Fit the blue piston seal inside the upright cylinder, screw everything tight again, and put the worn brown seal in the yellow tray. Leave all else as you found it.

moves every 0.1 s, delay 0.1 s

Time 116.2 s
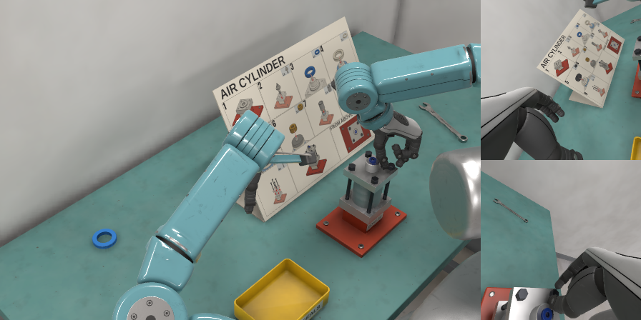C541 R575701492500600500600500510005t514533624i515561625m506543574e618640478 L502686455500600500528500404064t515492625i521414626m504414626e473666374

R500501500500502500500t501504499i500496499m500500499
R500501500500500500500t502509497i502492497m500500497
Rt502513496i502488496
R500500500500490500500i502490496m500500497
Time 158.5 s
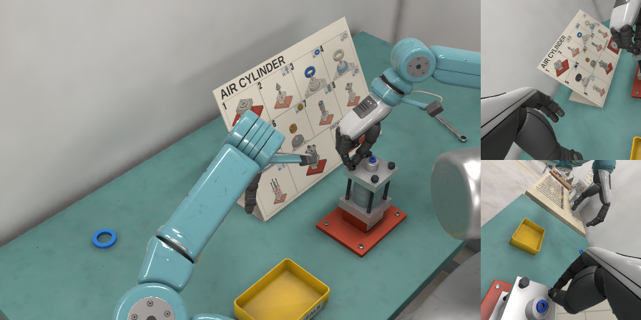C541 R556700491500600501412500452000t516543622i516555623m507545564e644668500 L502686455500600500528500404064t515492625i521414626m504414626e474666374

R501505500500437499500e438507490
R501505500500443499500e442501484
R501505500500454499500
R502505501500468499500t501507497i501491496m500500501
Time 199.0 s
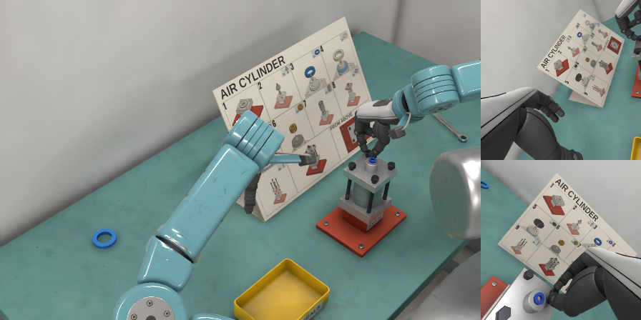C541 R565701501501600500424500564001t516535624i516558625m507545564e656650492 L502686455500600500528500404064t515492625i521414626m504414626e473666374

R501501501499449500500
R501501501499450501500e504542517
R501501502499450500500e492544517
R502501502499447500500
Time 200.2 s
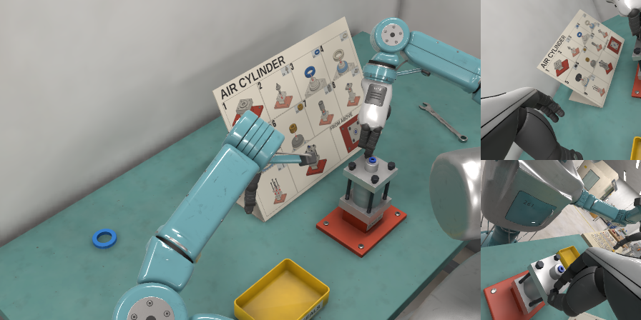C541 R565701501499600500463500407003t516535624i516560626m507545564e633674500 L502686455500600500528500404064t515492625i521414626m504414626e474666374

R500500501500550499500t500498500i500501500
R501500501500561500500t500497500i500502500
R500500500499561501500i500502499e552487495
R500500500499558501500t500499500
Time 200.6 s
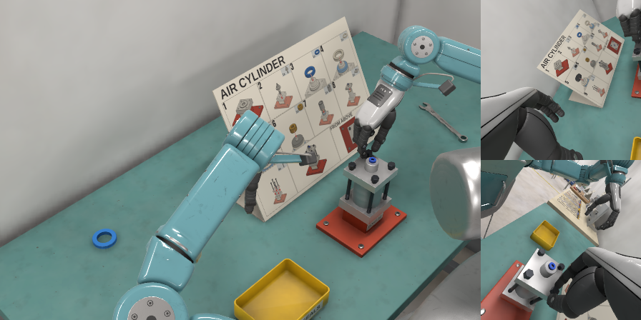C541 R565701501501600501413501451007t516533624i515563626m507545564e648673501 L502686455500600500528500404064t515492625i521414626m504414626e474666374

R500499499499554501500i499502500e528475490
R500500499500552501500t500499500i500501500m500499505
R500500500500552501500t499498500m500500504
R500500500500553501500t499498501m500499506e491471490
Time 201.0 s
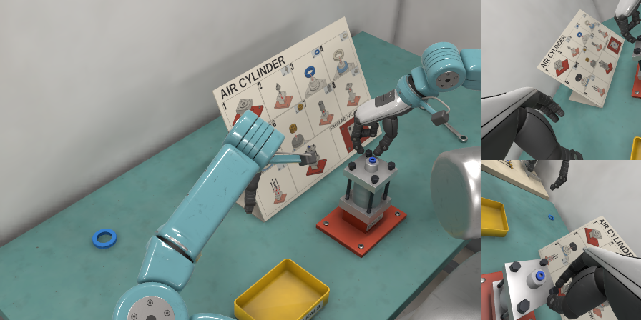C541 R565701501501600501403501526008t516532624i515564625m507544566e660663497 L502686455500600500528500404064t515492625i521414626m504414626e474665374

R499499500500554500500t499498501m499501504
R499499500500556500500m499500502
R499500500500559500500m500500502e455471487
R500500500500562500500m500500502
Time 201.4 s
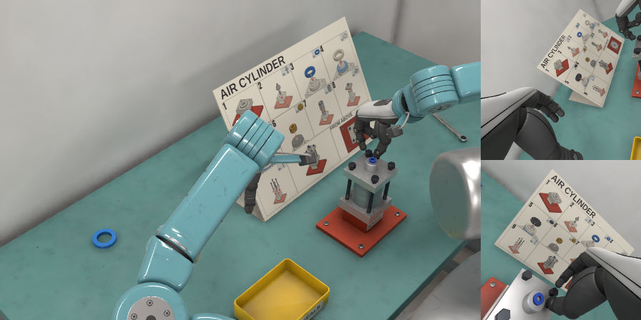C541 R565701501500600499460501592010t515529625i516564625m506544571e647649492 L502686455500600500528500404064t515492625i521414626m504414626e474666374

R500500500500563500500e445477480
R500500499500563499500m500500502
R499500499500562499500e446495481
R499501499500562499500
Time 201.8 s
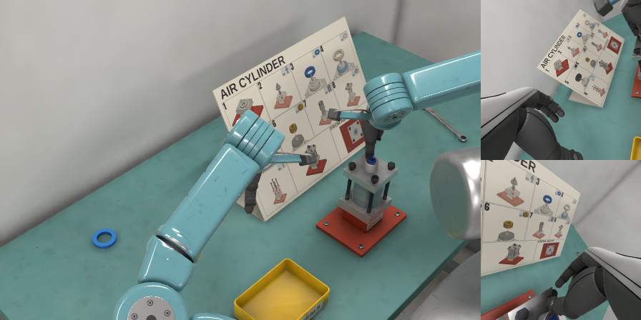C541 R565701501499600500547501588010t515530625i516564625m506544573e625643484 L502686455500600500528500404064t515492625i521414626m504414626e474666374

R500501499500562499500m500499501e453506482
R500501499500560499500t501505500i500497500
R499499499500552500500t500506500i500496500e468507484
R500501500500539500500i500496500e475502484
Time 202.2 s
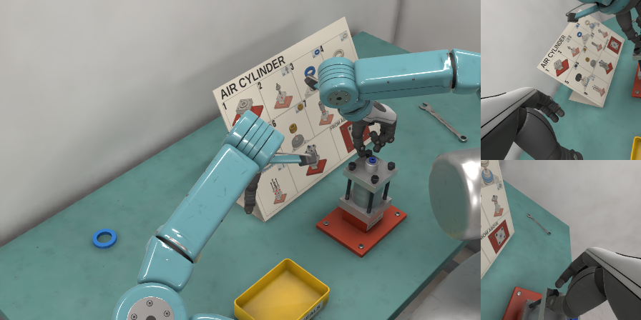C541 R565701501500600500595500531007t515532625i516563625m506543574e612645479 L502686455500600500528500404064t515492625i521414626m504414626e474666374

R500500500501521500500t500500499i500496500
Rt501504498i500498499
Rt501509497i501494498m500500497
R500500500t502514496i502490496
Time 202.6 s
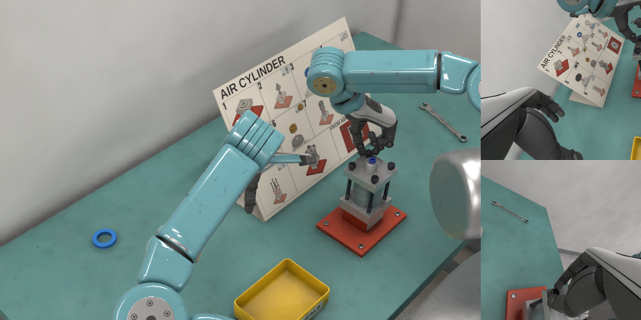C541 R565701501500600500600500504002t515534624i516559625m506543574e606646475 L502686455500600500528500404064t515492625i521414626m504414626e474666374

R500499500500499500500t502515496i502489496m500500497
R501500500499483500500m500500497
R501500500500459500500t501513496m500500497e521485504
R501499500500444500500m500500497
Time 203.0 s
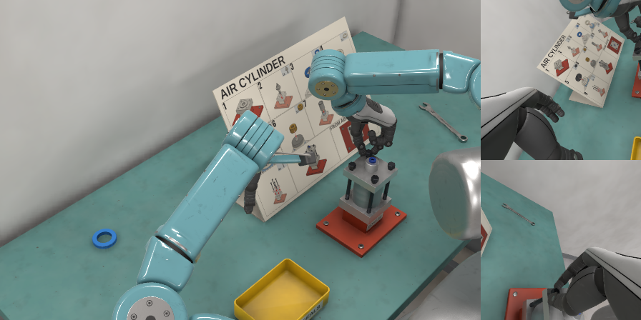C541 R565701501500600500595500531001t515535624i516558624m507544570e609643475 L502686455500600500528500404064t515492625i521414626m504414626e474666374

R501499501500439500500m500500497e539479506
R501500501500439500500e545488513
R501500500500439500500t501514495m500500497
R501500501500439500500
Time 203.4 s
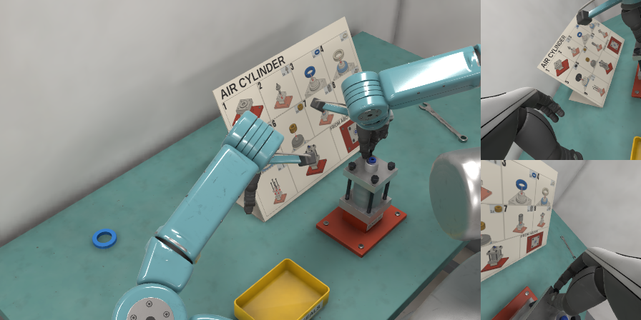C541 R565701501500600500547500588001t516535624i516558624m507544567e622638478 L502686455500600500528500404064t515492625i521414626m504414626e474666374

R501500501500439500500m500500497
R501500501500439500500
R501500501499439500500e556524519
R501500501499441501500m500501499
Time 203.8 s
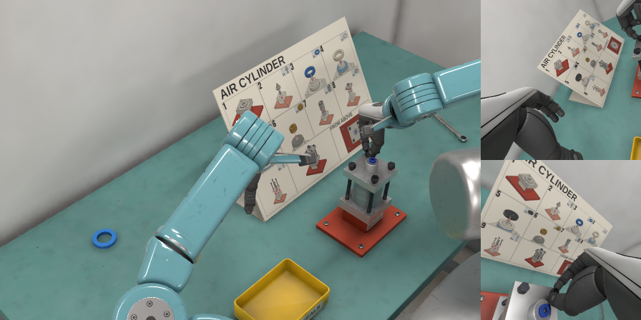C541 R565701501501600500452501588001t516535624i516558624m507544564e649644489 L502686455500600500528500404064t515492625i521414626m504414626e473666374

R501500501500445501500
R501500501500447501500e527530512
R501500501500448500500e515533513
R500500501500448501500e502546519
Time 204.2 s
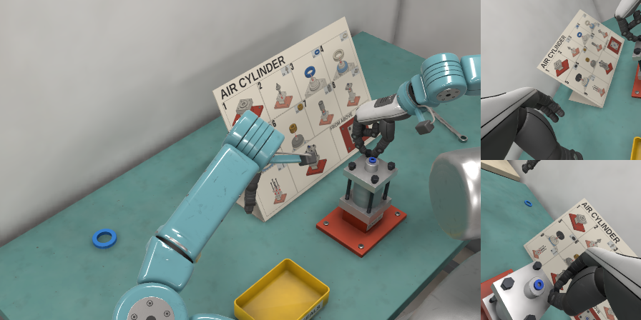C541 R565701500501600501404501530001t516536624i516559625m507545563e660657495 L502686455500600500528500404064t515492625i521414626m504414626e473666374

R500500502499446500500e487554520
R501500502499444500500
R501500501499441500500
R500501501499441500500t500512496
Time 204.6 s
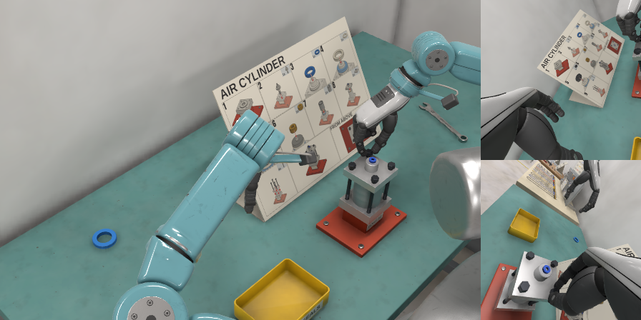C541 R565701501501600501408501462000t516537624i516559625m507545563e655672500 L502686455500600500528500404064t515492625i521414626m504414626e474666374

R500501501499449500500
R500500500499460500500t500509497i501490497e461499497
R500500500500474500500t500503499i500496499
R500499500500486500500t501500500i500501500
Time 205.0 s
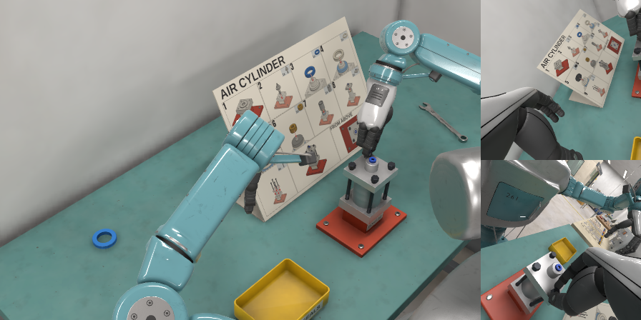C541 R565701501500600500454500411001t515536624i516560625m507545563e635675500 L502686455500600500528500404064t515492625i521414626m504414626e474666374

R500497500500494500500t500499500i500501500
R500492500500499500500t500498500i500502500
R500485500500507499500t500498500
R500481499500517499500t500497500i500501500m500500501
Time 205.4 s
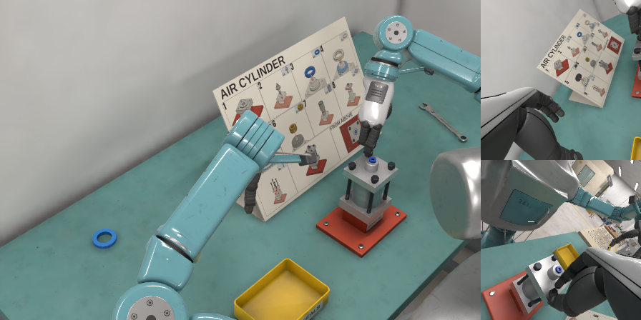C541 R565698501500600500455500411004t515534624i516562625m507545563e634673500 L502686455500600500528500404064t515492625i521414626m504414626e474666374

R500484497500531500500t500496500i500501500m500500504e528490502
R500489495500542500500i500501500m500499504e541490501
R501493493500547500500i500501500m500499508e543490499
R500496491500548501500e541490496
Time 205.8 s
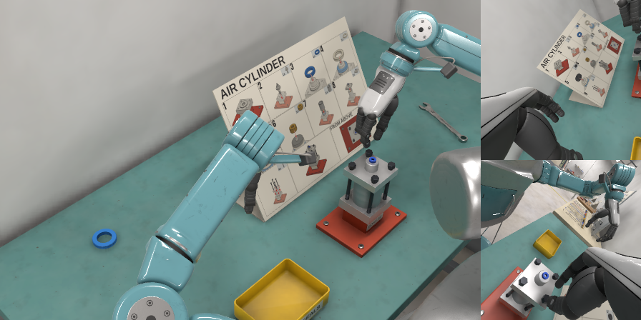C541 R565693500501600500421501439008t515531624i516563625m507544567e644670500 L502686455500600500528500404064t515492625i521414626m504414626e474666374

R500499491500549501500m499501504e535485493
R500499490500549501500m499500502
R500499490500549501500t500499500m500500502
R499499490500548501500m500500502
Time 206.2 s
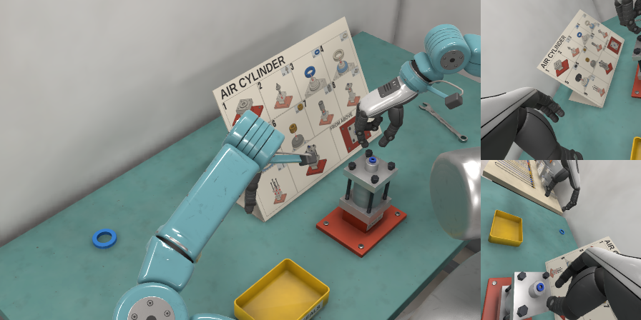C541 R565692496501600501400501505009t515530624i516564625m506544572e658664498 L502686455500600500528500404064t515492625i521414626m504414626e474666374

R499500490499549501500i499500500
R500500490499547501500e484470488
R500499494500531501500
R500499498500513500500
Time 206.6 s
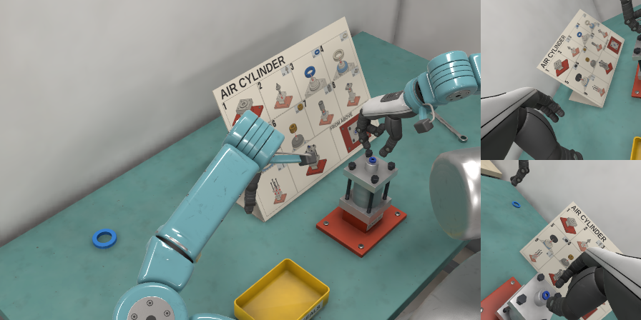C541 R565692492500600500425500566010t515529624i515564625m506544574e656653494 L502686455500600500528500404064t515492625i521414626m504414626e474666374

hold
hold
hold
Rt500499501i500502501m500500501
Rt500491502i500511502m499500510
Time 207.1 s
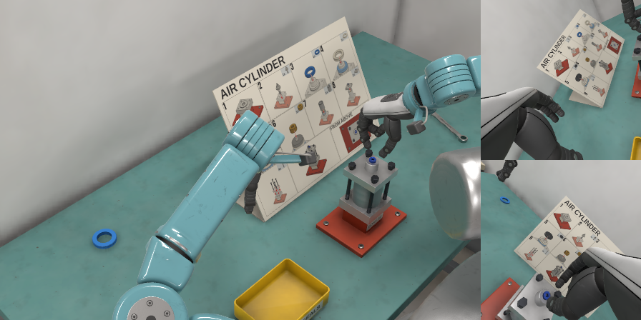C541 R565692491500600500428500570010t515529624i515565625m506544574e654650493 L502686455500600500528500404064t515492625i521414626m504414626e474666374

Rt500477503i502524503m499507530
Rt500466500i505533499m499534546
Rt500468497i505528497m501555539
Ri503518496m501551520
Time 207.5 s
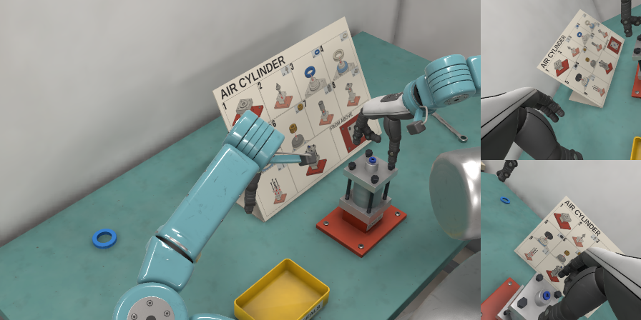C541 R565692491500600500428500570061t515502626i518594627m505562616e654650493 L502686455500600500528500404064t515492625i521414626m504414626e474666374

Ri505508498m501531503
Rm501514499
hold
R500505500t501504501i500495501m500495500
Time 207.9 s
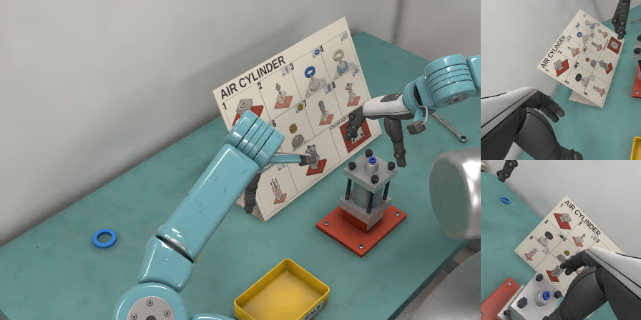C541 R565692491500600500428500570096t515488623i524606624m507606625e654650493 L502686455500600500528500404064t515492625i521414626m504414626e474666374

R500517500i500495501m500495500
R500526500t500506501i500495501m500495500
R500527500t500505501m500499500
R500523499t500515502i500493501m500494500
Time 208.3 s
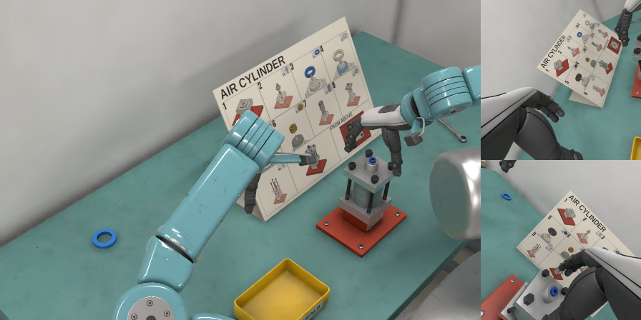C541 R565699491500600500428500570091t515494624i524600625m507600625e654653494 L502686455500600500528500404064t515492625i521414626m504414626e474666374

R500518499t500503500i500499500m500498500
R500511500t500511501i500495501m500494500e500502501
R500505500t500493499i500502499m500502500
R500501500m500502500
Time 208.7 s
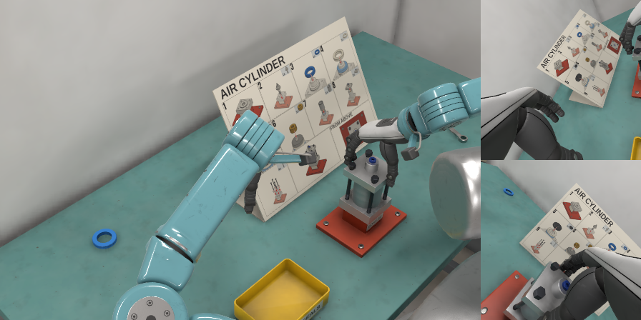C541 R565706491500600500428500570078t515502626i524595626m506595625e654656495 L502686455500600500528500404064t515492625i521414626m504414626e474666374

Rt500492499
Rt500502499i500497500m500493500
Rt500510500i500490500m500488500
Rt500510500i500488500m500488500
